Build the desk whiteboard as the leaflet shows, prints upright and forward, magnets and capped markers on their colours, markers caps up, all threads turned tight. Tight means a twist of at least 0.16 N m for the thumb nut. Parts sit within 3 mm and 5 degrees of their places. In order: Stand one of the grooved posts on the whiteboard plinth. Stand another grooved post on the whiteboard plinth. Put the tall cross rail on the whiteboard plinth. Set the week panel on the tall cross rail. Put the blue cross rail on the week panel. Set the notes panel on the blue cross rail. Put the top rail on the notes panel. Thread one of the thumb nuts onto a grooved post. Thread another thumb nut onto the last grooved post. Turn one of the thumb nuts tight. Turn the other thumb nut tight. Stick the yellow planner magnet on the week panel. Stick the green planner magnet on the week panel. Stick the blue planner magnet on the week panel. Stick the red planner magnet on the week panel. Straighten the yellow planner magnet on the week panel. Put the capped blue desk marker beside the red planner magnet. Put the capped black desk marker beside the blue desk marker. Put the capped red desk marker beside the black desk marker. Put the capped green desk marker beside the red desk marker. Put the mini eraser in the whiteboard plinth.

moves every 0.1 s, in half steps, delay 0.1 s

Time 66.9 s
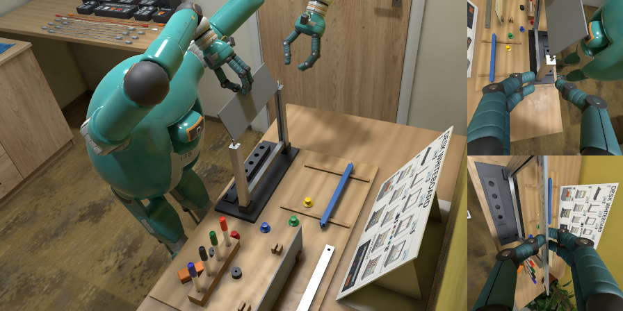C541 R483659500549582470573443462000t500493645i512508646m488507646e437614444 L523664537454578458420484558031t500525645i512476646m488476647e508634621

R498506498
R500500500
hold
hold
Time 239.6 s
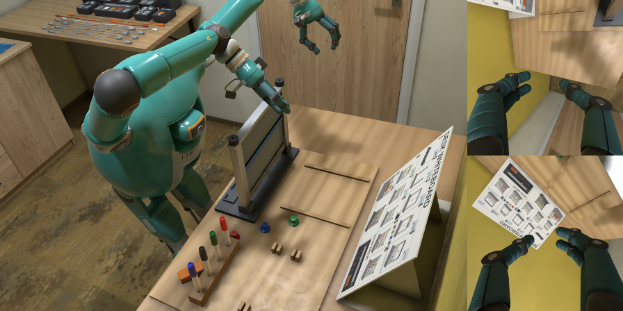C541 R507660475561574471487545588034t500474645i512525647m488525647e424611435 L547659548540589478422546543044t500531645i512470647m488470646e507637627

R499530484500492514500
R501558469500486526500
R501580459500480536500
R503592453502474540500
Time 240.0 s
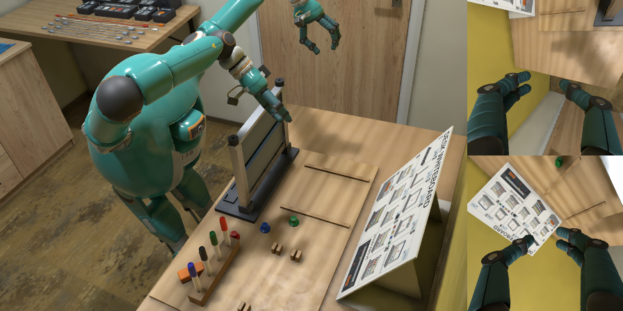C541 R507670471551582475474542587034t500474645i512525647m488525647e427617430 L547659548541589478422546543044t500531645i512470647m488470646e507637627

R502594451503472542500e520550470
R500596447504472540500e520550474
R499594445506472539500e520558472
R501596445508470539500e529564479
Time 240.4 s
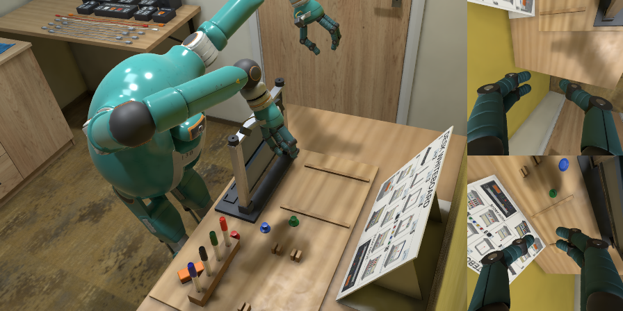C541 R507691460527595487445526579034t500474645i512525647m488525647e431629423 L547659548541589478422546543044t500531645i512470647m488470646e507637627

R500600451510470539500e534564486
R502596465509474531500e534556497
R503598479508480523500
R503584491504488512500
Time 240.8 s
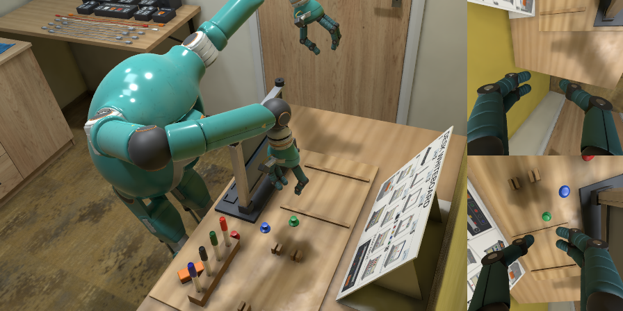C541 R507713451503600498426503567034t500474645i512525647m488525647e439643421 L547660548540589478422546543044t500531645i512470647m488470646e507637627

R499576496501494506500
R500554498
R500532500
R500514502
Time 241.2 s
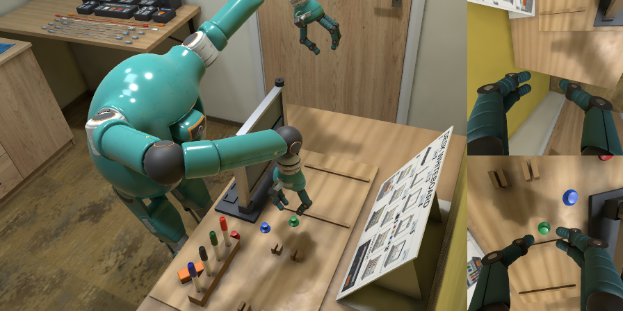C541 R507727450498600500423499564034t500474645i512525647m488525647e441650421 L547659548540589478422546543044t500531645i512470647m488470646e507637627

hold
hold
hold
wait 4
R502506500t500502500i500499500m500498500
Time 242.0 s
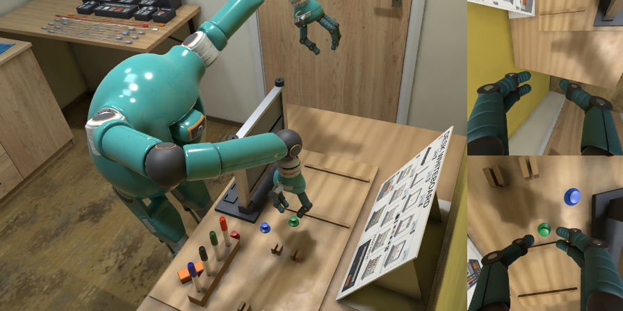C541 R507728450499600499423499564034t500474645i512525647m488525647e441650421 L547659548540589478422546543044t500531645i512470647m488470646e507637627

R504516499502500500500t500505499i500496499m500495499e505504503
R506532499t500501500i500498500m500498500
R504540499t500505499i500495499m500495499
R502538500t500501500i500499500m500499500
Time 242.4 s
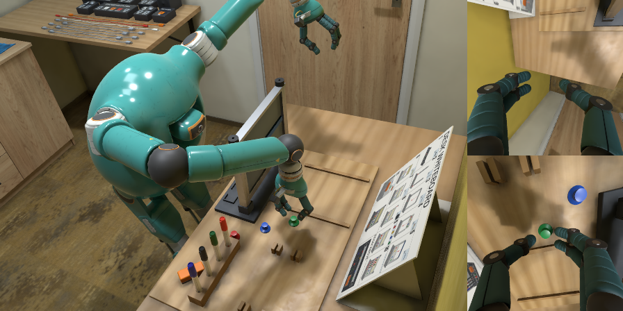C541 R508734450499600500423499564028t500477645i512522646m488522646e443653422 L547660548540589478422546543044t500531645i512470647m488470646e507636627

R502522500t500505499i500496499m500496499
R500510500t500499501i500501501m500501501
R498504500t500498501
hold
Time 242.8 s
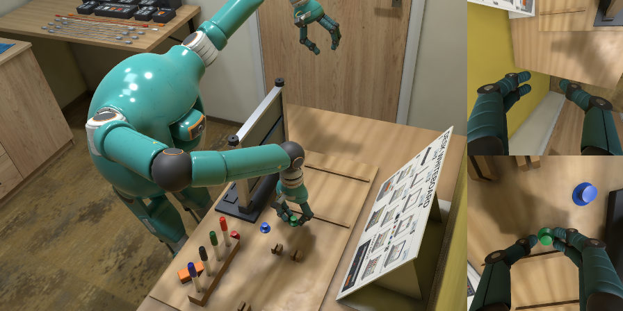C541 R508737450499600500423499564026t500478645i512521647m488521647e443655422 L547659548540589478422546543044t500531645i512470647m488470646e507636627

Rm500501500
Rt500505500i500495500m500495500
Ri500494500m500494500
Rt500505500i500494500m500494500
Rt500505500i500494500m500494500
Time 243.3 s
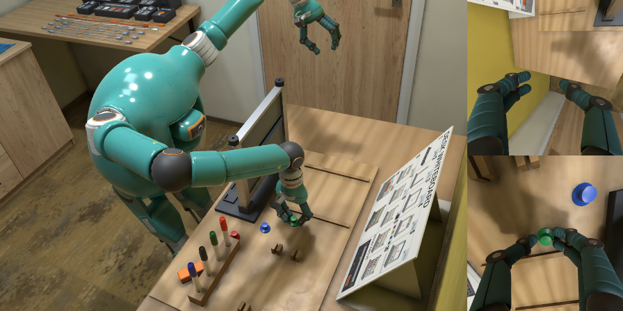C541 R508737450499600500423499564019t500481646i512518647m488517647e443655422 L547659548540589478422546543044t500531645i512470647m488470646e507636627

Rt500505500i500494500m500494500
Rt500505500i500494500m500494500
Rt500505500i500494500m500494500
Rt500500499i500494499m500499499
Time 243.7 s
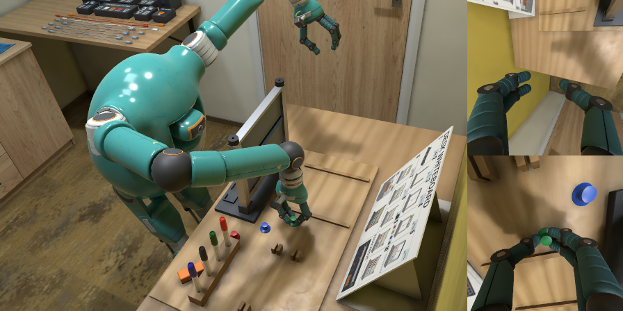C541 R508737450499600500423499564009t500486646i512512647m488512648e443655422 L547659548540589478422546543044t500531645i512470647m488470646e507636627

Rt500504498i500497498m500496498
Rt500508496i500495497m500493497
Rt500510496
Ri500495498
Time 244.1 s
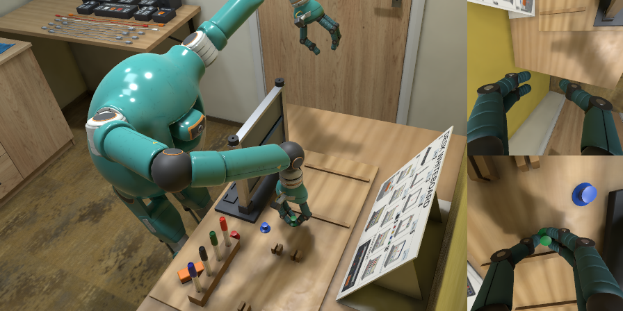C541 R508737450499600500423499564007t500486645i512510646m488511647e443655422 L547660548540589478422546543044t500531645i512470647m488470646e507636627

Rm500493497
Rt500508497
hold
hold
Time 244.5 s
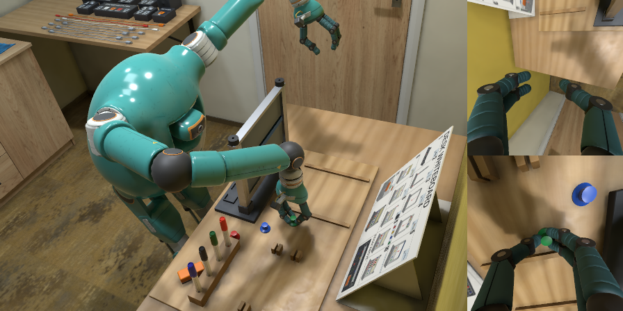C541 R508737450499600500423499564007t500487645i512510646m488511647e443655422 L547659548540589478422546543044t500531645i512470647m488470646e507636627

R500486500
R500470498
R493446495499502496500e481464493
R484426488496504490500e463450484
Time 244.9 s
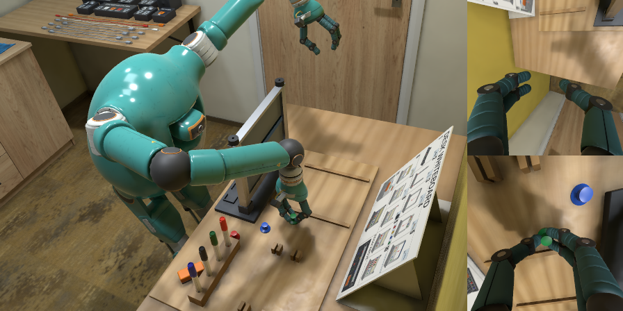C541 R507733450499600500423499564007t500487645i512510646m488511647e441651421 L547659548540589478422546543044t500531645i512470647m488470646e507636627

R464420476488504478500e430438467
R443430463484506466500
R434436456483508460500
R432438458483508460500
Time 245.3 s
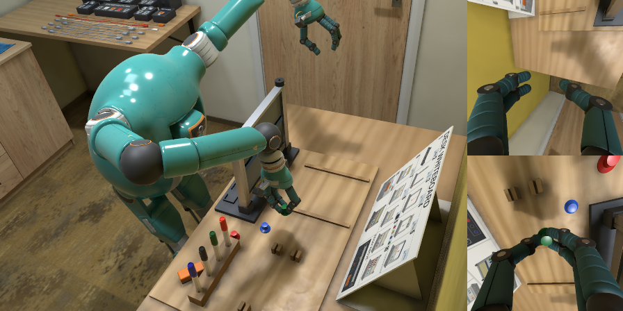C541 R499716443519598491428520566007t500487645i512510646m488511647e421639412 L547660548540589478422546543044t500531645i512470647m488470646e507637627

R435444460484508462500
R441450463486508464500
R457464473490506473500
R473478482493502485500
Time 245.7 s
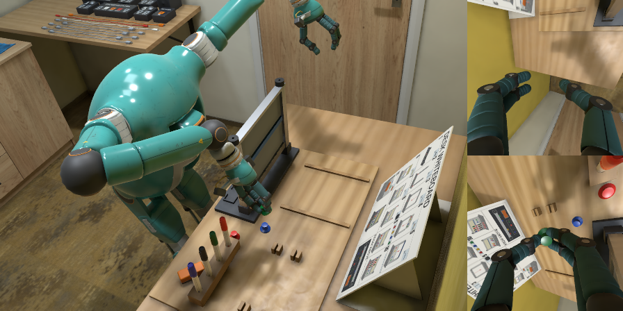C541 R485704435545586478442547566007t500487645i512510646m488511647e397638406 L547659548540589478422546543044t500531645i512470647m488470646e507637627

R489490492497500494500
hold
hold
hold
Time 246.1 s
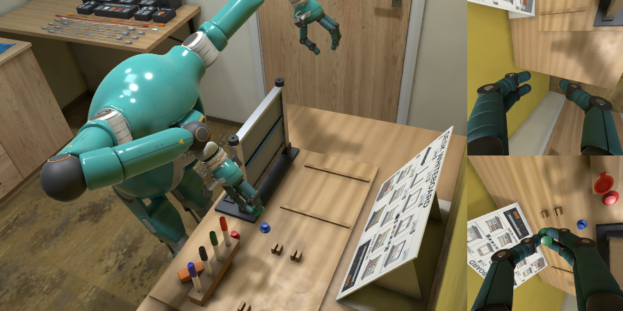C541 R483702433549584476445551566007t500487645i512510646m488511647e394638406 L547659548540589478422546543044t500531645i512470647m488470646e507637627

hold
hold
R500502500
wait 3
B496500500
B485500500
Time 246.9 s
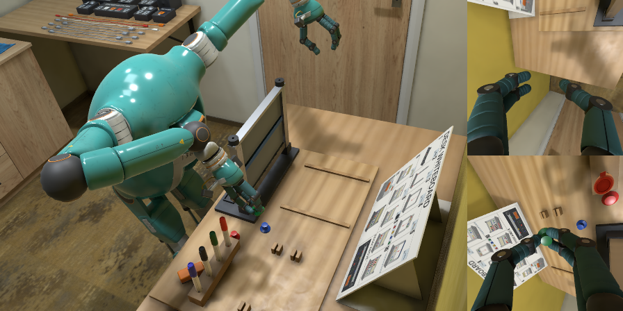C541 R483703433548584476444551566007t500487645i512510646m488511647e394638406 L547660548540589478422546543044t500531645i512470647m488470646e506637627

B471500500
B458501501
B448501501
B444501501
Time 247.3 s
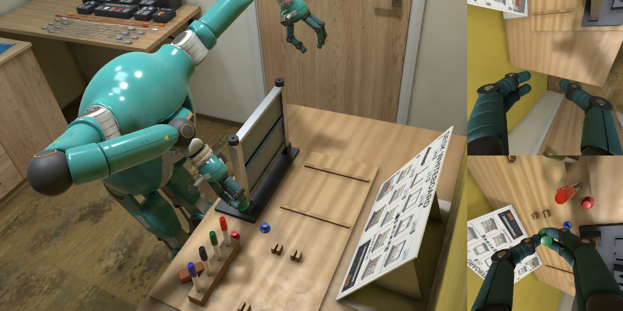C541 R468702442549584476444551566007t500487645i512510646m488511647e379638415 L532659557540589478422546543044t500531645i512470647m488470646e492637636

B445501501
B452501501
B462500500
B476500500
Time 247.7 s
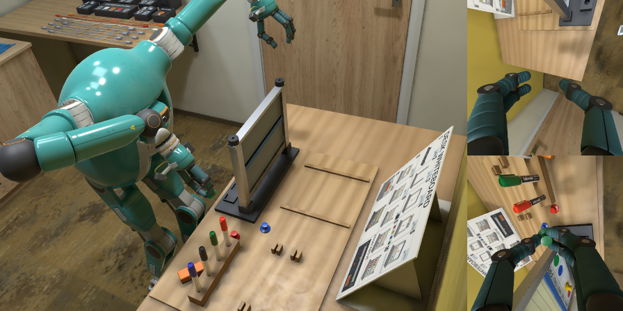C541 R449702454549584476444551565007t500487645i512510646m488511647e361638426 L512659569541589478422546543044t500531645i512470647m488470646e473637647

B490500500
hold
R506504497
hold
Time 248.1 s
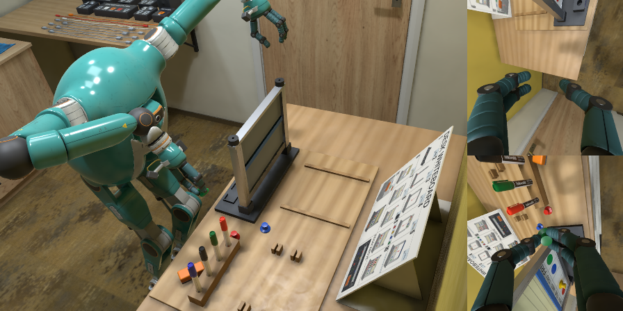C541 R448703454549584476444551565007t500487645i512510646m488511647e359638427 L511660569540589479422546543044t500531645i512470647m488470646e471637649

hold
hold
hold
hold
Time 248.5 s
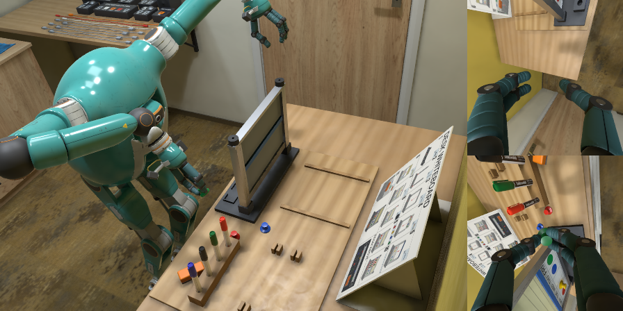C541 R448702454549584476444551565007t500487645i512510646m488511647e359638427 L511659569541589478422546543044t500531645i512470647m488470646e471637649

hold
hold
R509500505499500496500 L498502488500500502500t500503500i500497500m500497500
R520506513496502490500 L497504470503500504500
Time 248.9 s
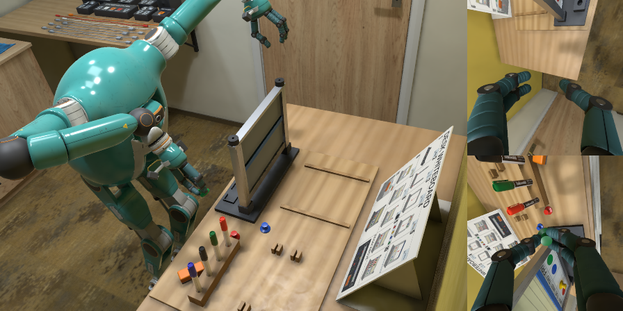C541 R448702455550583476445552565007t500487645i512510646m488511647e359638427 L510660568540589478422545543045t500532645i512469647m488469646e471637648

R530530525490504477500 L495506444505500507500i500498500
R533554539486506464500 L492508424506500511500
R530564550487506456500 L488508413506500513500
R527562554488506451500t500509497i500494498m500492497 L488504411508500513500
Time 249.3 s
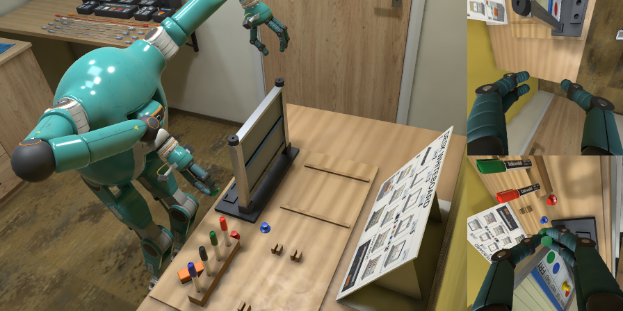C541 R455712462566567466462569561007t500487645i512510646m488511647e374645427 L508661553533593482419537545050t500534645i512467646m488467646e478634633

R519544556492504461500m500491497e613524536 L489500431506500511500e518484426
R508518539496502474500t500510496i500493497m500490496e602442569 L491498459503500508500e507486454
R504502528495500483500e589412585 L494496477503500506500e503490469
R501502520496502487500t500511496e579436586 L495498479503500506500
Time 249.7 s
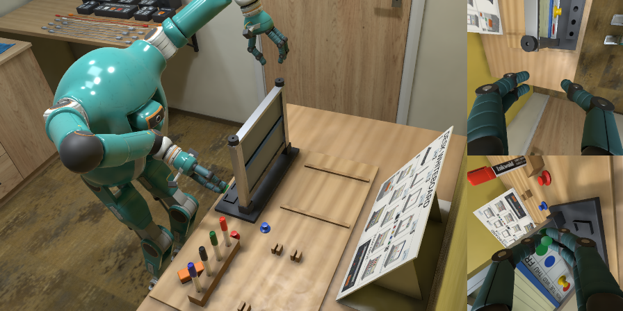C541 R458718471579548461480579558006t500487645i512509646m488511647e397640439 L506661542526596487416529546050t500534645i512467646m488467646e481631619

R501504518496504487500e568472568 L496496472503500506500
R501506518496502487500e552508544 L496496472503500506500
R501508520498502486500e543528529 L494496475503500506500
R504502526495502481500 L495490466503502508500
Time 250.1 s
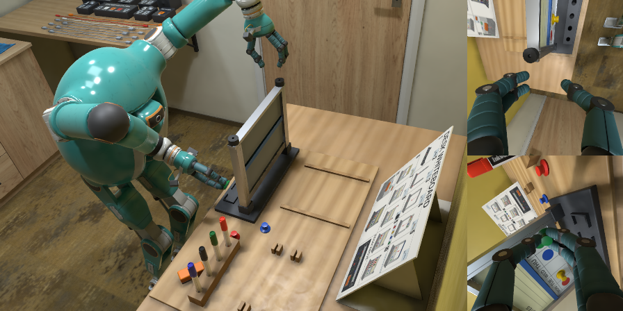C541 R459718475583538459490583555006t500487645i512509646m488511647e409639450 L505660536522597489415525547050t500534645i512467646m488467646e482629612

R504500538491504471500 L498492448506502511500
R505496544490504463500e575564573 L499486431508500513500
R517500528492502465500e564538581 L497490419509500517500
R538500496493502471500e533520551 L493496410509500519500
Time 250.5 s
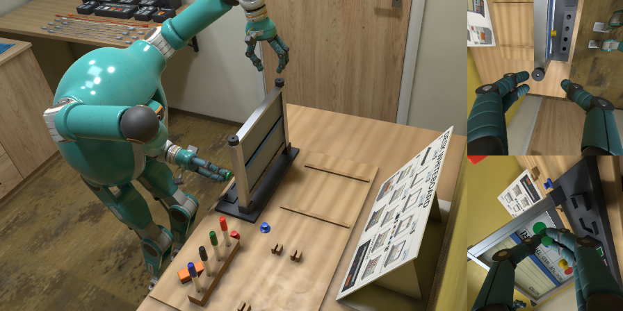C541 R461718482588514455511586549006t500487645i512509646m488511647e424651464 L504658522511599494413512549050t500534645i512467646m488467646e481628593

R540500481495502481500 L491516420511500516500e471498393
R526500484497500492500 L489544445508500511500e484506438
R513502492e494506489 L494560473503500506500
L497554492
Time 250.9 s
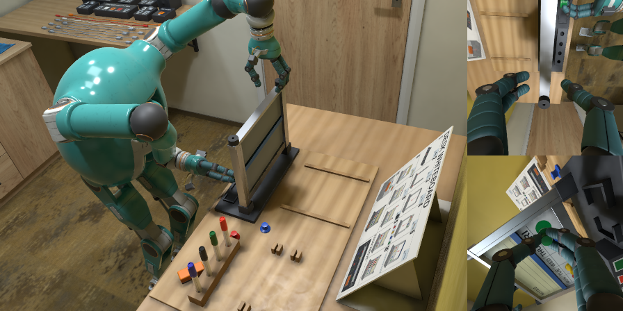C541 R467717479589505455519586547006t500487645i512509646m488511647e425652466 L501664510502600501413501549050t500534645i512467646m488467646e477629577

L500544500
L500526500
L500514500500498502500
hold
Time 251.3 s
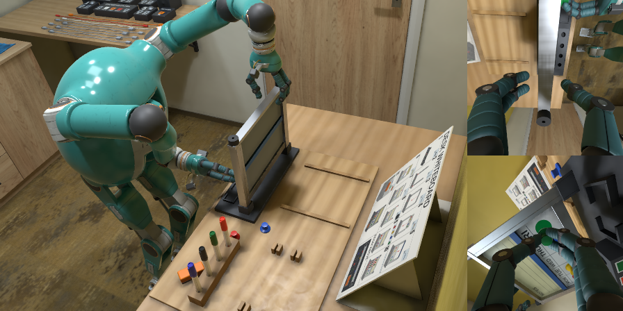C541 R468717479589505455519586547006t500487645i512509646m488511647e424653465 L501673509501600501413500549050t500534645i512467646m488467646e480633578

L500500500500500500500
L500500500
Lt500499500i500501500
R500502500500500498500e509494521 Lt500495500i500505500m500504500
R500500498497500492500e520490551 L500502500
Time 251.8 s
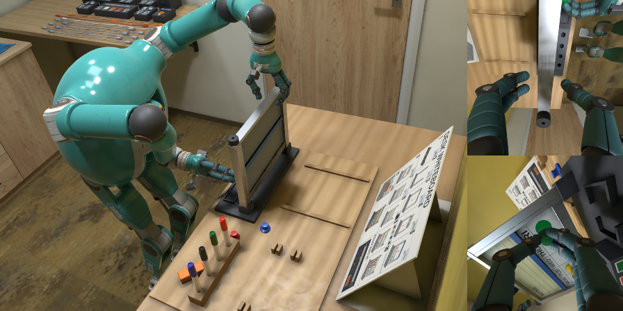C541 R468717479589505455519586547006t500487645i512509646m488511647e425652466 L501673509501600501413500549049t500534645i512468647m488467646e480633578

R500498498495500493500e518490550 L502502500t500495500i500505500m500504500
R500496498497500496500 Lt500495500i500505500m500504500
R500500498 Lt500495500i500505500m500504500
Lt500495500i500505500m500504500
